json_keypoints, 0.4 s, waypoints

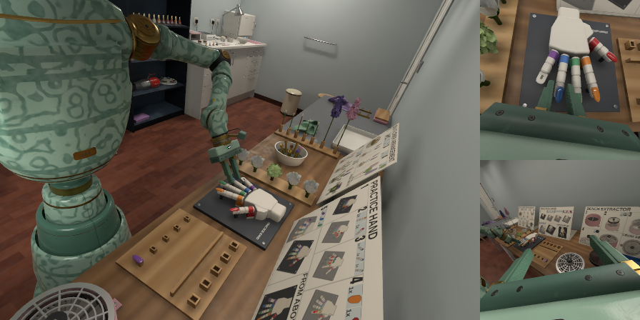R 370 -356 361, 69 70 -20, 72 -70 5, 110. L 431 343 59, 59 -2 -81, -5 -100 -1, 24. Base. Camera 802 -255 572, -44 73 -53, 78 60 18
{"right": {"points": [287.2, -439.5, 385.1, 323.4, -310.7, 358.2, 416.5, -401.2, 364.7]}, "left": {"points": [360.3, 345.5, 156.0, 430.3, 321.4, 59.1, 432.4, 365.2, 59.7]}, "base": [0.0, 0.0, 0.000]}

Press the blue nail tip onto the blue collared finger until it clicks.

{"right": {"points": [286.7, -439.7, 385.0, 323.0, -310.9, 358.3, 416.1, -401.4, 364.8]}, "left": {"points": [360.0, 350.5, 167.5, 430.0, 326.5, 70.5, 432.0, 370.3, 71.0]}, "base": [0.0, -0.1, 0.000]}
